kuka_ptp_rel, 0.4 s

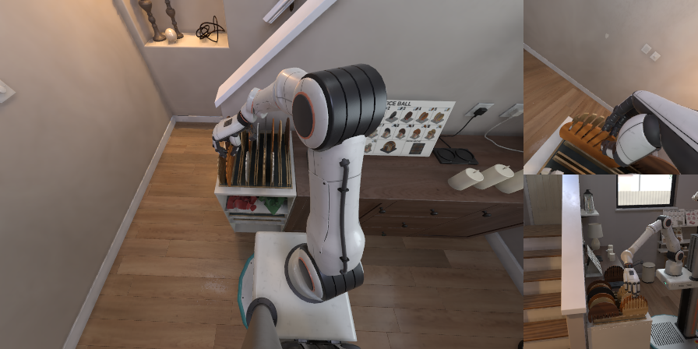R joints -20 24 104 37 58 -120, 534 330 181, 0 5 -100, 0 100 5, 13, tips 21 49 176, 34 83 178, 9 83 178, -14 57 94, -30 56 85. Torso joints 578. Base. Camera 12 160 811, 54 2 -84, 3 -100 0

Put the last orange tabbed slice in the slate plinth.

GRIP(4.0)
SET_thumb({thumb_x 0.1, thumb_y 3.9, thumb_z 0.0})
SET_index({index_x 0.0, index_y -6.7, index_z 0.8})
SET_middle({middle_x 0.0, middle_y -5.7, middle_z -0.3})
